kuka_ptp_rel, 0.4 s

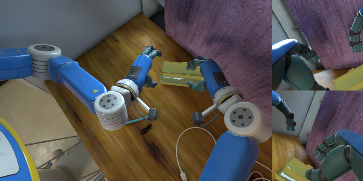R joints 34 45 -19 82 99 -58 -31, 637 -179 144, 1 51 -86, 68 63 38, 34, tips 15 23 124, 21 72 126, 4 71 125. L joints 51 4 -61 94 -24 -109 99, 576 -86 150, 56 0 -83, -70 -54 -47, 78, tips 15 0 124, 21 -93 125, 4 -93 125. Torso joints 567. Camera 397 -269 640, 16 33 -93, 73 -68 -12

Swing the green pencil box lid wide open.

END
